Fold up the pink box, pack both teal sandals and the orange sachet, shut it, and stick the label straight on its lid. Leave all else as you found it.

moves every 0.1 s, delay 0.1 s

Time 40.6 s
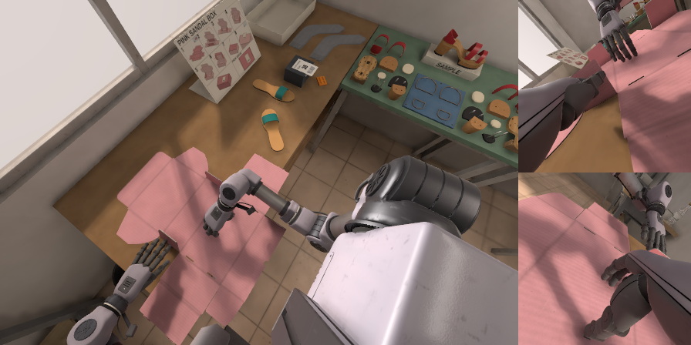C568 R466687272499600500432499426074t516502625i525592626m505591625r485592622l463590608e552651262 L406688229512595528463531412025t555396574i530361602m505351607r480355597l456378585e455639157

Rt500511500i500493500m500497500 L506505448501499500500
Rt500509500i500496500m500498500 L533503444502498499500
Rt499507500i500498500 L549502445503498498500
Rt499504501i500499501m500499501 L553501444503498498500
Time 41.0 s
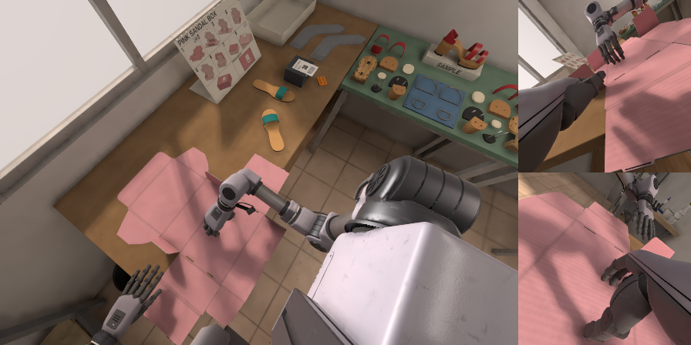C568 R466687273500600500433500426073t517503624i524590625m505592624r485592622l463592608e552651262 L412690207512594532465534413026t555396574i530360601m505350606r480355597l456378585e465635135

Rt499503501i500499501 L553501444504498499500
Rt498502500m500499501 L552501445504498499500
Rt498501500i500501500 L552505446504498498500
L551510449505498497500
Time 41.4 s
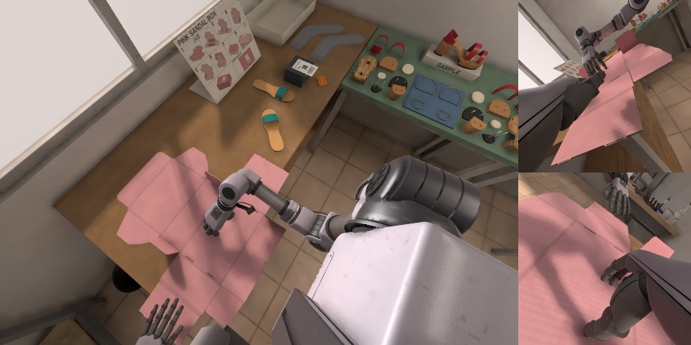C568 R466687273500600500432499426073t517503625i524590626m505592625r485592622l463592608e552651262 L434690183513592537468539414026t555396574i530360601m505350606r480355597l456378585e480619110

Rt499501500 L547525459507498497500
Rt499500500 L541540469508499497500
L537551479509499496500
L533554485510499496500
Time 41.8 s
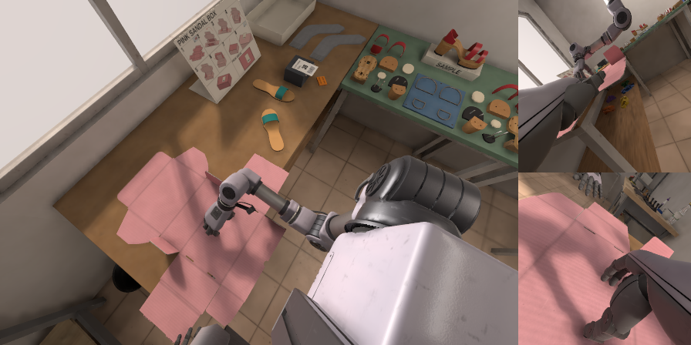C568 R466687273500600500432499426073t517503624i524590626m505592625r485592622l463592608e552651262 L453702167515587547472550418026t555396574i530360601m505350606r480355597l456378585e492623112

L523539493507500497500
L510516499
Rm500499501
L500500500
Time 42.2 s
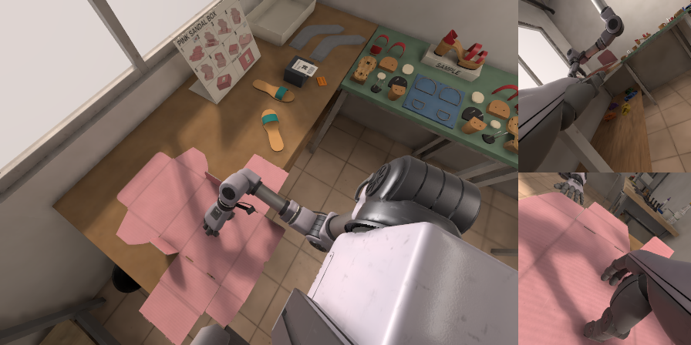C568 R466687273500600500433499426073t517503624i524590626m505592625r485592622l463592608e552651262 L461715164517582555475557422026t555396574i530360601m505350606r480355597l456378585e493631121

hold
hold
L501500500
L502500500
hold
